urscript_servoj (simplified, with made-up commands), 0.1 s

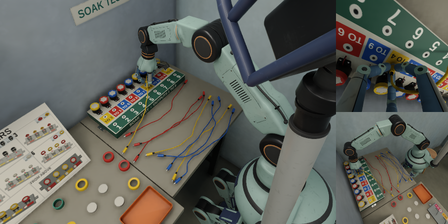R joints 9 40 65 12 61 -104, 618 -60 54, 8 14 -99, -1 99 14, 9, tips 0 -12 144, 10 8 141, -11 5 142. Torso joints 169. Base. Camera -1 489 781, 43 -49 -76, -77 -64 -3
servoj([0.1545, 0.7001, 1.1361, 0.2031, 1.0600, -1.8215])
rq_move(239)
set_thumb([0.000, -0.012, 0.144])
set_index([0.010, 0.008, 0.141])
set_middle([-0.011, 0.005, 0.142])
set_torso([0.169])
set_base([0.000, 0.000, 0.0000])

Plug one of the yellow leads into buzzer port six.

servoj([0.1548, 0.7014, 1.1374, 0.2013, 1.0585, -1.8216])
rq_move(210)
set_thumb([0.000, -0.024, 0.143])
set_index([0.017, 0.013, 0.140])
set_middle([-0.019, 0.011, 0.141])
set_base([0.000, 0.000, -0.0001])
